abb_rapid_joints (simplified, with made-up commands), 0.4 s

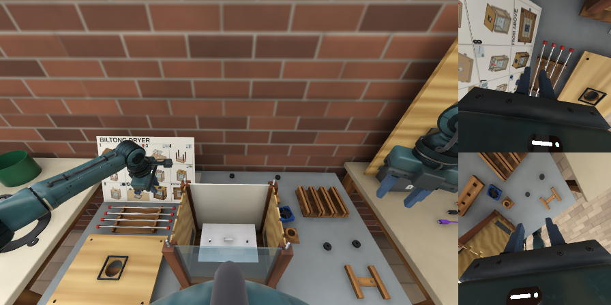R joints 122 81 -121 115 -86 88 -119, 374 -389 359, 0 0 -100, -48 -88 0, 44. L joints 54 43 -65 80 58 -74 -57, 554 280 176, 22 0 -98, -98 2 -22, 18. Torso joints 495. Base. Head 0 40. Camera 114 0 712, 77 0 -64, 0 -100 0
T_ROB_R: MoveAbsJ [121.7,81.1,-121.3,114.8,-85.7,88.2,-118.8], v10, fine, tool0;
T_ROB_R: g_MoveTo 43.9;
T_ROB_L: MoveAbsJ [54.1,43.0,-65.4,80.5,58.0,-73.8,-56.6], v10, fine, tool0;
T_ROB_L: g_MoveTo 17.9;
Set_torso [494.9];
Set_base [0.0,0.0,0.0];
Set_head [0.0,40.0];

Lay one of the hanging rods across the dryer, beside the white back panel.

T_ROB_L: MoveAbsJ [50.1,43.8,-65.1,71.3,59.7,-66.0,-65.2], v200, fine, tool0;
Set_base [-0.2,-0.1,0.0];
Set_head [0.1,40.0];
